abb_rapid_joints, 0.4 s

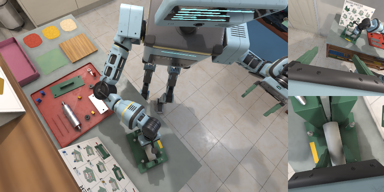R joints 82 21 -67 91 -136 88 30, 569 -79 53, 31 4 -95, 48 -87 12, 43. L joints 22 60 50 134 -76 90 -6, 367 368 352, 58 -52 -62, -67 -75 1, 110. Torso joints 413. Base. Camera 664 -170 947, -41 4 -91, -10 99 9
T_ROB_R: MoveAbsJ [82.2,20.7,-66.7,91.3,-136.1,88.2,30.3], vmax, fine, tool0;
T_ROB_R: g_MoveTo 43.1;
T_ROB_L: MoveAbsJ [21.5,60.4,49.6,134.0,-75.9,90.3,-5.5], vmax, fine, tool0;
T_ROB_L: g_MoveTo 110.0;
Set_torso [412.9];
Set_base [0.0,0.0,0.0];

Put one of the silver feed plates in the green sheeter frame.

T_ROB_R: MoveAbsJ [82.2,20.7,-66.7,91.2,-136.1,88.1,30.3], vmax, fine, tool0;
T_ROB_R: g_MoveTo 58.1;
